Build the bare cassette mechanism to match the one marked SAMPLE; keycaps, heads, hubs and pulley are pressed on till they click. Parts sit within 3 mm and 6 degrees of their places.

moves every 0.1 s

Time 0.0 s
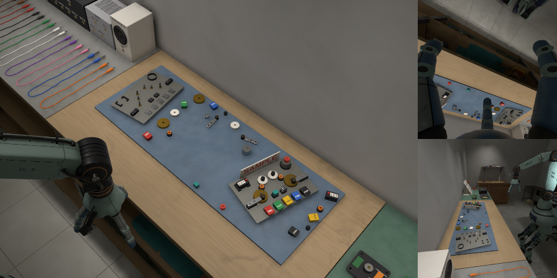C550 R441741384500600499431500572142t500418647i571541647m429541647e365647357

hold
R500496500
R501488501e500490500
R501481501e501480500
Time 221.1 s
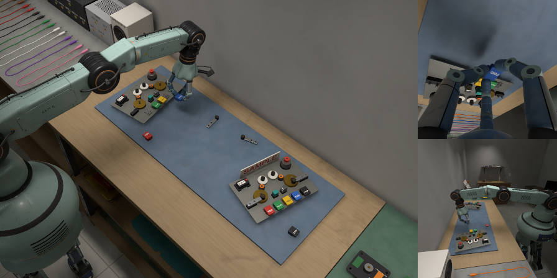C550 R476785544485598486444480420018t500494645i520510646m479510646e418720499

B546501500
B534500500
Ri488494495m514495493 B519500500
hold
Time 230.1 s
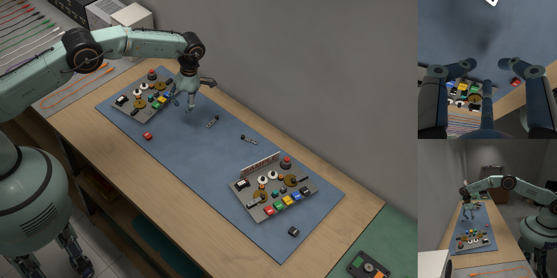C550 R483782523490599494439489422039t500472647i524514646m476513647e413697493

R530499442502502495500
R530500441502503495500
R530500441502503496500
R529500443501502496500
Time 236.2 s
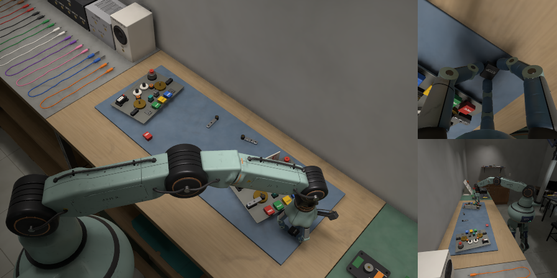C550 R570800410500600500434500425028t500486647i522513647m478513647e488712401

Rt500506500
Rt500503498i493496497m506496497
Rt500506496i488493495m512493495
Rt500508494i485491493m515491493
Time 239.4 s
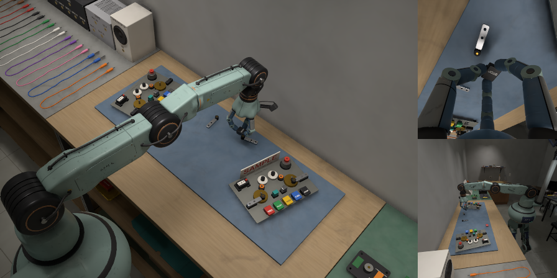C550 R532785502496600496442494419021t500490645i520510646m479511646e467723449

B541500501
R499500501 B549500501
B556500501
B561500500
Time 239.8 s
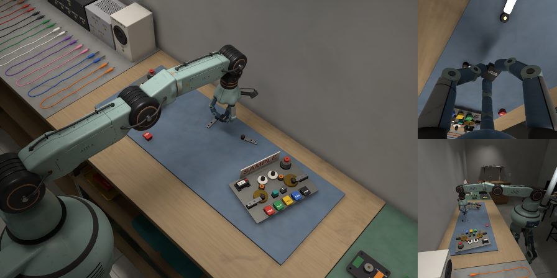C550 R515785518496600496442494418021t500490645i520510646m479511646e452723463

B565500501
B566500501
B567500501
B567500501
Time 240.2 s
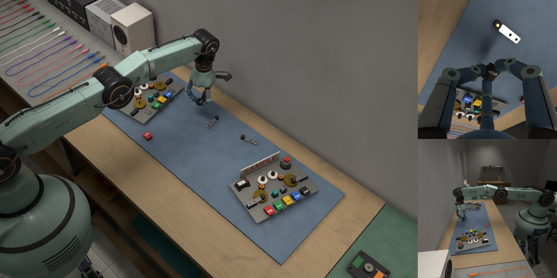C550 R494785539497600495443494418021t500490645i520510646m479511646e432723484

B563500501
B559500500
B552500500
B545500501
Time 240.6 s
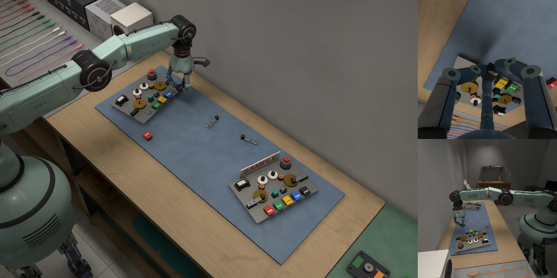C550 R476785556497600495443494418021t500490645i520510646m479511646e413723502

B537500501
B528500500
Rt499504498m517493492 B517500500
B507500500
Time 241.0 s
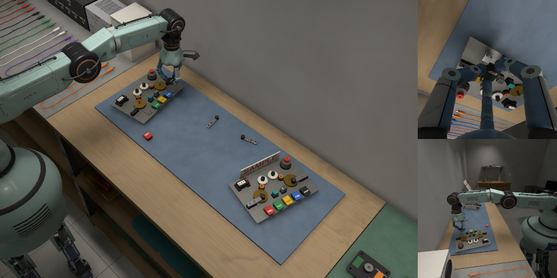C550 R468785564497600495443494418021t500490645i520510646m479511646e404723511

hold
hold
Rt499504498i485497494
Rt499504498
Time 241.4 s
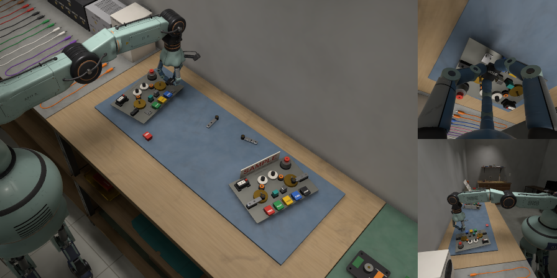C550 R469785563497600495443494418021t500490645i520510646m479511646e404723511

Rt499504498
Rt499504498
Rt499504498
Rt499504498
Rt499504498
Rt499504498
R498500502t499504498 B498500500
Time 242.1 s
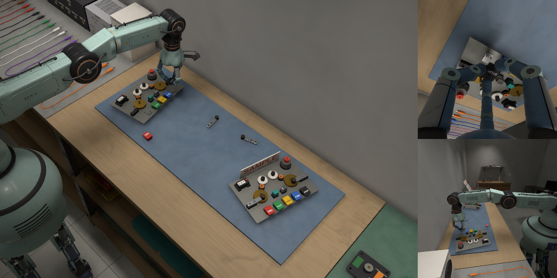C550 R468785564497600495443494418021t500489645i520510646m479511646e404723511

R494500504t499504498 B495499499
R492500506t499504498 B491498499
R491499507t499504498 B488497499
R490500508t499504498 B487497499
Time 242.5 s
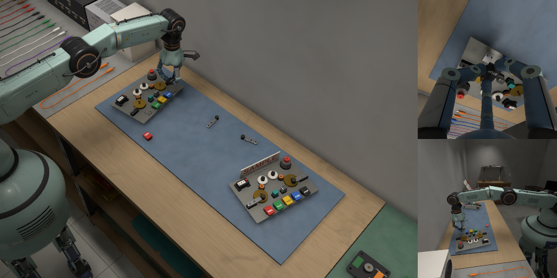C550 R469785564497600495443494418022t500489645i520510646m479510646e404717511

R489500507t499504498 B488498498
R489499507500499500500t499504498 B490498498
R491499505t499504498 B492499499
R496500504t499504498
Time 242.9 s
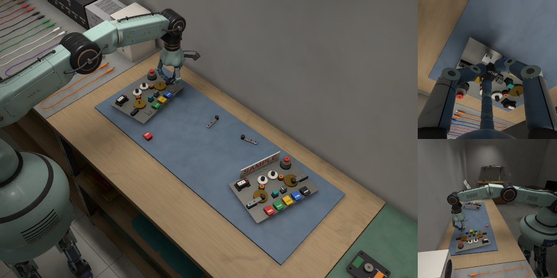C550 R469785563497600495443494418022t500489645i520510646m479510646e406712510

Rt499504498
Rt499504498
Rt499504498
Rt499504498
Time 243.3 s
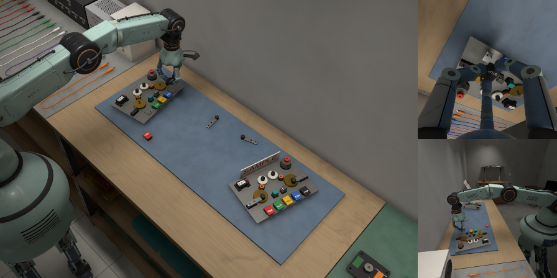C550 R468785564497600495443494418022t500489645i520510646m479510646e406712510

Rt499504498
Rt499504498i485496494
Rt499504498
Rt499504498m517494492
Rt499504498
Rt499504498
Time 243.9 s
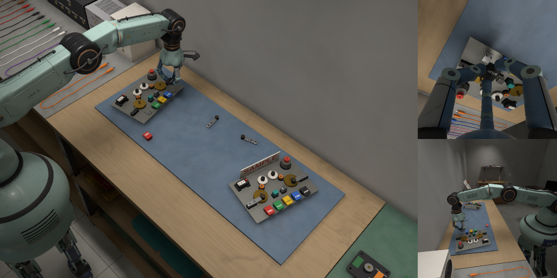C550 R468785564497600495443494418021t500489645i520510646m479510646e406712510

R501502500t499504498
R503508499501499500500t499504498
R505513498502499500500t499504498
R505515497502499500500t499504498
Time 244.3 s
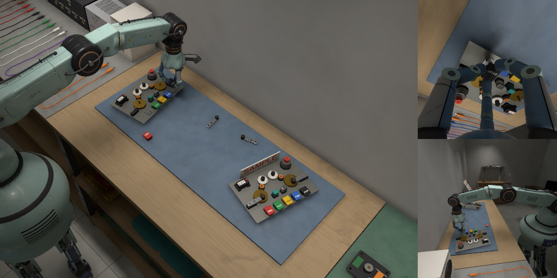C550 R470789563496600497444495417021t500489645i520510646m479510646e407714509

R503514498t499504498
R501510500t499504498
R500506501t499504498
Rt499504498
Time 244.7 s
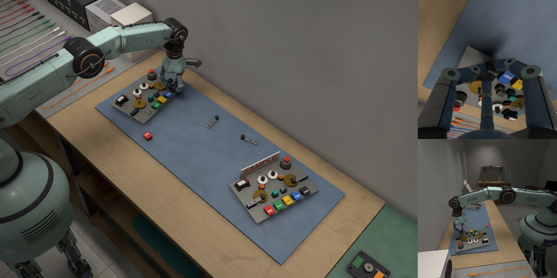C550 R470793563496600497444496417021t500489645i520510646m479510646e407716509

Rt499504498
Rt499504498
R500500500t499504498
R500501500501500500500t499504498
R500502500502500500500t499504498
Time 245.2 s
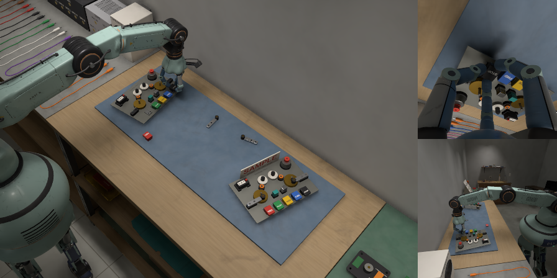C550 R470793563497600499444497417021t500489645i520510646m479510646e407715509

R500503499t499504498
R500505500501500500500t499504498
R500505500t499504498
R500505500t499504498
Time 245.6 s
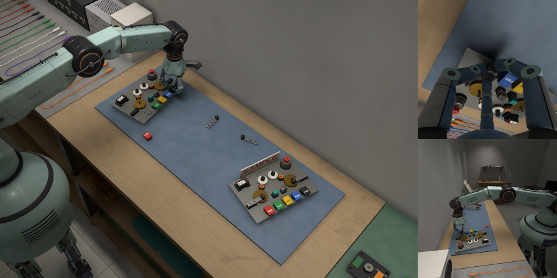C550 R470795563496600500444498417021t500489645i520510646m479510646e407714508

R500503500t499504498
Rt499504498
Rt499504498
Rt499504498
Rt499504498
R500503500t499509496i479494490m522491489
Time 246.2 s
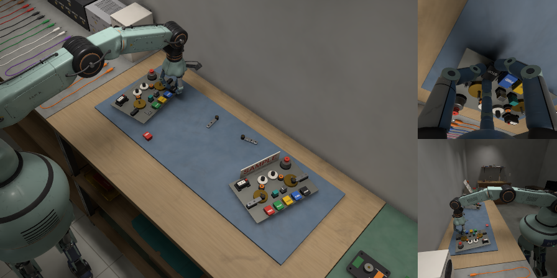C550 R470796563497600500444498417021t500489645i520510646m480510646e407715508

R500505500t499513493i475491486m526489485
R500507500t499513493
R500508500t499512493
R500510500t499511494
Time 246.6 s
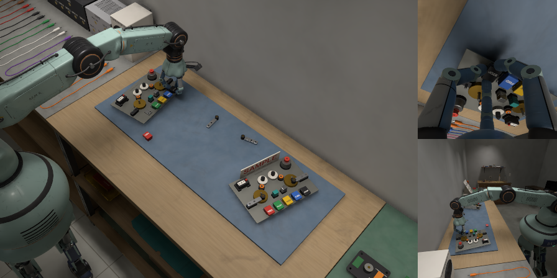C550 R470796563497600500444498417020t500491645i519509645m480510645e408715509

R500512500t499511494
R500514500t500514491i477489488m523488488
R500516500
R501501501
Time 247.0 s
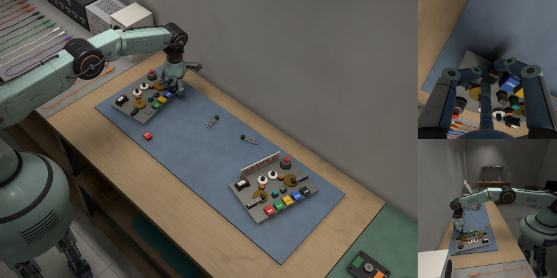C550 R471797563497600500444498417018t500493643i519509644m480508645e408717509

R499499499
hold
R499500499
hold
hold
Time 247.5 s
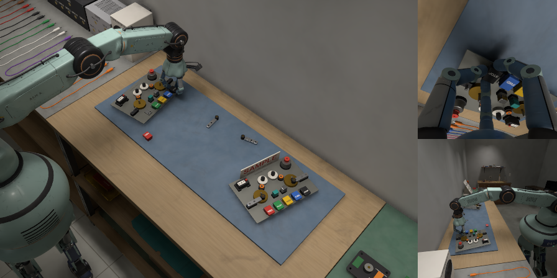C550 R470797563497600500444498417018t500492643i520508645m480508645e408716509

R500500500
hold
hold
hold
R500500500
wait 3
Rt500511495i480491491m521492490
Rt500505498i491496497m509496497
Rt500499500i501500500m499500500
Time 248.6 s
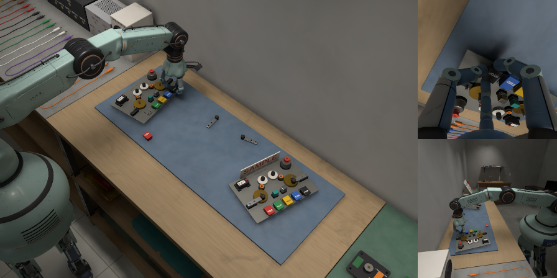C550 R470797563497600500444498417019t500492644i520509645m479508646e408716509

Rt500497500i502501500m498501500
Rt500495499i504502499m496502499
Rt500486501i506505500m495505500
Rt500485502i506506501m495506501
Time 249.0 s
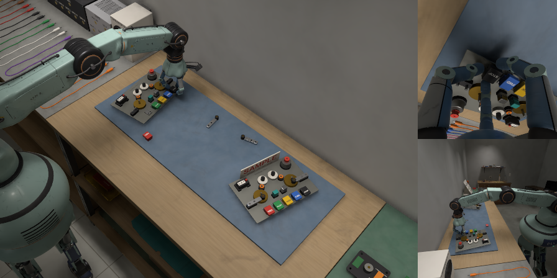C550 R470797563496600500444498417033t500482644i525512645m475511646e408716509

Rt500488503i502504502m499504501
R500499500i498500501m503501501
R500494500
R499487499i497499500
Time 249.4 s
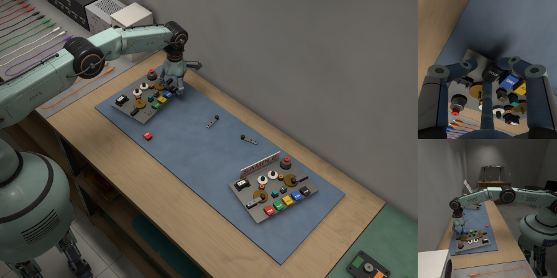C550 R470795563497600500444498417039t500474646i524513646m476514647e408716509

R497478491
R493472481500501500500t500499500
R488478467500503500500
R482491452499504500500
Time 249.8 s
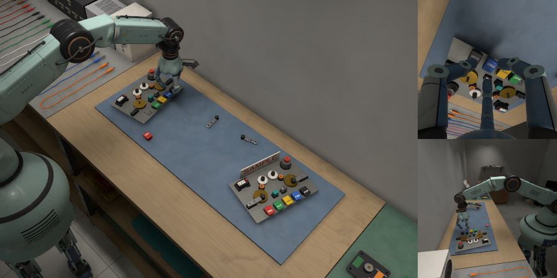C550 R466786552497600500442498419038t500473646i523513646m477513647e404697504

R478498443499505499500
R476499439499506499500
R476500438499506500500
R476500438499506500500
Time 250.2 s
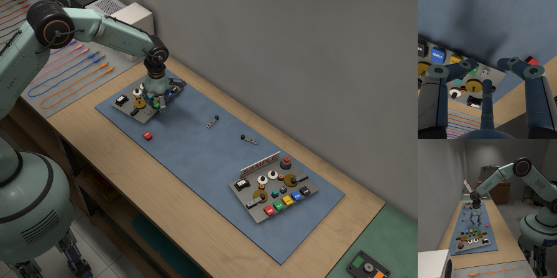C550 R458786530498600500436499423038t500473646i523513646m477513647e397674493

R477503441499506499500
R480507448499505499500
R486511463499503500500
R493515481
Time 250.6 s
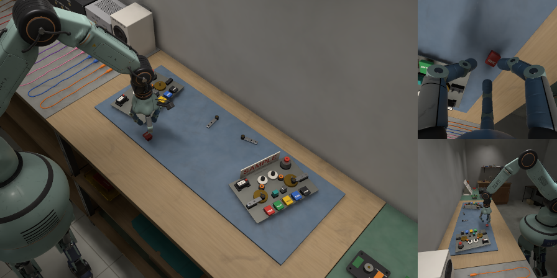C550 R449789507500600501431500428038t500473646i523513646m477513647e393664483

R498513493
hold
R500501500
hold
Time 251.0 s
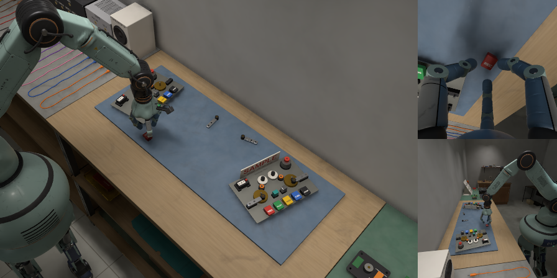C550 R448792506500600500431500428038t500473646i523513646m477513647e395666483

Rt500499500i501501500m499501500
R500504501t500496500i504502500m496502500
R500510501
R500515500i503502500
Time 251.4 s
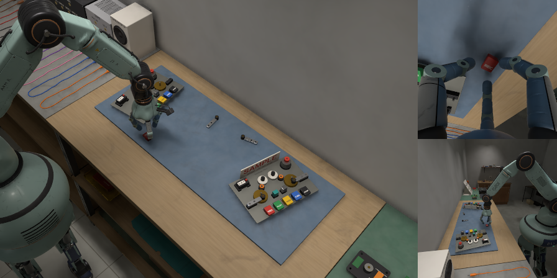C550 R449795506500600500431500428045t500469647i526515647m474515647e396667484

R500517500
R500514500
R499509500
R499505500
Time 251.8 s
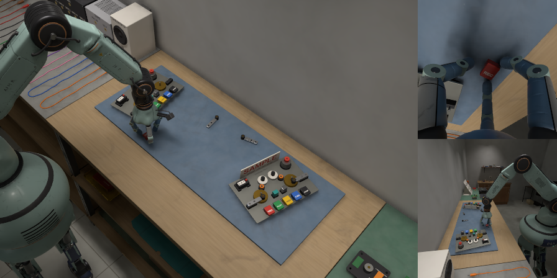C550 R448800506499600500431499428047t500469647i527516647m473515647e398670485

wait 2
Rt500501500i499499500m502499500
Rt500505500i496497500m505497500
hold
Rt500505500i496498500m505497500
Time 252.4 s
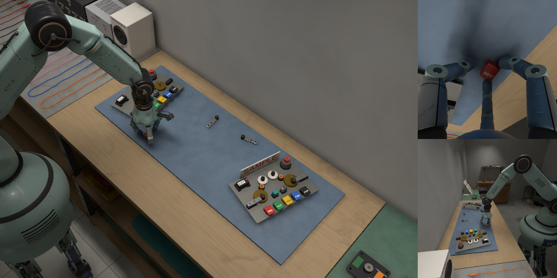C550 R448800506500600500431500428040t500472647i525514647m476513647e399670485

Rt500505500i496498500m505497500
Rt500505500i496498500m505497500
Rt500505500i498499500m501500500
Rt500505500i500500499
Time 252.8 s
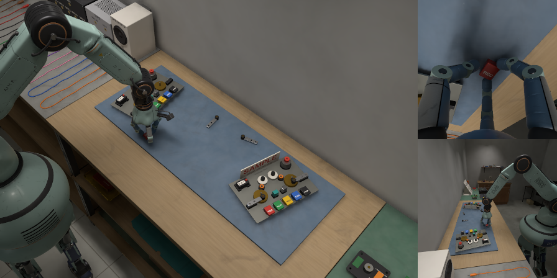C550 R448800506500600500431500428032t500478646i523512647m479511647e399670485

Rt500505500i500501499
Rt500505500
Rt500505500
Rt500505500
